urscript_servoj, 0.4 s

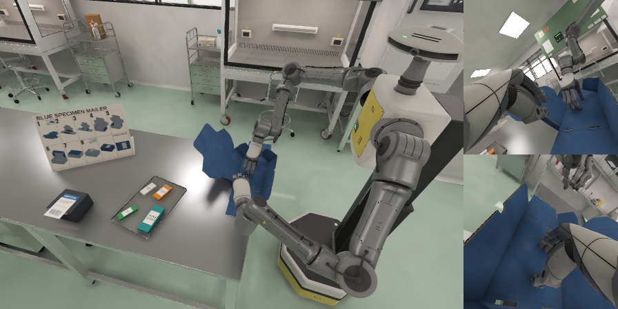R joints 75 40 -111 105 47 -15 28, 543 -10 18, 1 0 -100, 18 98 0, 62, tips 12 13 134, 25 92 135, 6 91 135, -12 94 131. L joints 8 49 -10 107 120 -49 -61, 549 229 140, 21 -69 -70, -36 61 -71, 10, tips 16 -37 134, 25 -64 135, 6 -64 135, -11 -64 131. Torso joints 783. Base. Camera 427 874 894, 20 -72 -66, -96 -29 3
servoj([1.3058, 0.7024, -1.9442, 1.8286, 0.8164, -0.2648, 0.4841]) # right
rq_move(103) # right
set_thumb([0.012, 0.013, 0.134]) # right
set_index([0.025, 0.092, 0.135]) # right
set_middle([0.006, 0.091, 0.135]) # right
set_ring([-0.012, 0.094, 0.131]) # right
servoj([0.1347, 0.8515, -0.1673, 1.8709, 2.0950, -0.8578, -1.0637]) # left
rq_move(230) # left
set_thumb([0.016, -0.037, 0.134]) # left
set_index([0.025, -0.064, 0.135]) # left
set_middle([0.006, -0.064, 0.135]) # left
set_ring([-0.011, -0.064, 0.131]) # left
set_torso([0.783])
set_base([0.000, 0.000, 0.0000])

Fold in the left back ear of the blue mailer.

servoj([1.2928, 0.6999, -1.9457, 1.8178, 0.8140, -0.2564, 0.4798]) # right
rq_move(91) # right
set_thumb([0.012, 0.010, 0.134]) # right
set_middle([0.006, 0.093, 0.135]) # right
servoj([0.1071, 0.8771, -0.2059, 1.8534, 2.1049, -0.7013, -0.8361]) # left
rq_move(203) # left
set_thumb([0.016, -0.032, 0.134]) # left
set_index([0.025, -0.069, 0.136]) # left
set_middle([0.006, -0.069, 0.135]) # left
set_ring([-0.011, -0.070, 0.131]) # left
set_torso([0.782])
set_base([0.000, 0.000, 0.0007])
